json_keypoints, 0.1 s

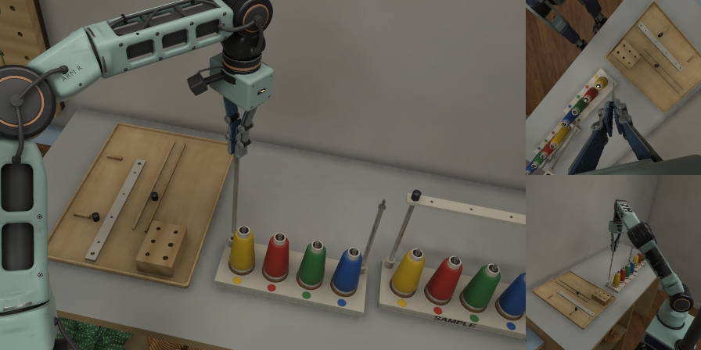R 527 -153 326, -1 0 -100, 53 85 0, 5. Base. Camera -209 -309 1028, 69 10 -72, 20 -98 6
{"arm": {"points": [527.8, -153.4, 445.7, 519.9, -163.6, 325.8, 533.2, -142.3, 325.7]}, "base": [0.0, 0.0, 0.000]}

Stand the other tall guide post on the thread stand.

{"arm": {"points": [524.2, -151.3, 435.7, 517.6, -159.4, 315.8, 528.1, -142.4, 315.7]}, "base": [0.1, 0.0, 0.000]}
